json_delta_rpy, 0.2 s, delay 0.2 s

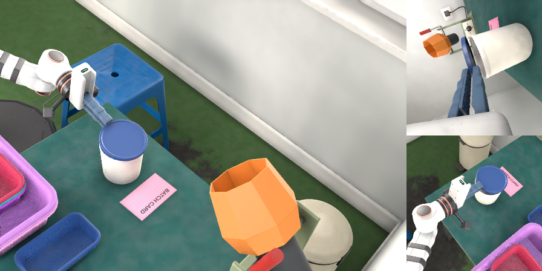R 479 -441 130, 69 -69 -21, -15 16 -98, 8. Camera 565 -1288 1059, 12 66 -74, 99 -4 13

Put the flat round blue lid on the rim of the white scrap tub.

{"arm": {"position": {"x": -1.2, "y": 1.5, "z": -2.1}, "grip": 0.00}}
